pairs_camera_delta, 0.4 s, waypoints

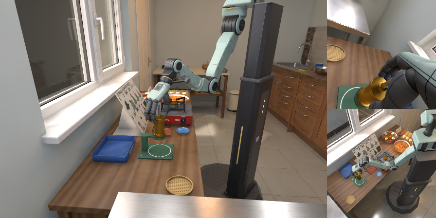R -21 38 942, 0 94 35, -68 25 -69, 67, tips 20 13 148, 30 99 150, 8 99 150, -13 48 80. Base. Camera 561, -1 -94 -35

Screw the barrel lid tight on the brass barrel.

position x=-1 y=+0 z=+0 rotation rx=-0.6 ry=-32.7 rz=-12.5 grip=-1 thumb thumb_x=-1 thumb_y=-1 thumb_z=+0 index index_x=+0 index_y=+0 index_z=+0 middle middle_x=+0 middle_y=+0 middle_z=+0 ring ring_x=+0 ring_y=+0 ring_z=+0 | base forward=+0 left=+0 turn_left=+0.0
